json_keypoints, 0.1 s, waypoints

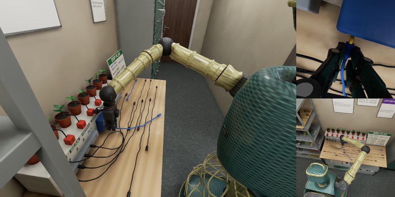R 785 -48 53, 3 0 -100, 5 -100 0, 14. Base. Camera 488 494 652, 13 -82 -55, -98 -17 3
{"arm": {"points": [781.2, -48.2, 172.5, 784.0, -31.2, 52.5, 785.7, -65.3, 52.6]}, "base": [0.0, 0.0, 0.000]}

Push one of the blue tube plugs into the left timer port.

{"arm": {"points": [791.5, -47.8, 172.1, 791.2, -37.5, 52.2, 792.2, -57.6, 52.1]}, "base": [-0.7, 0.0, 0.000]}
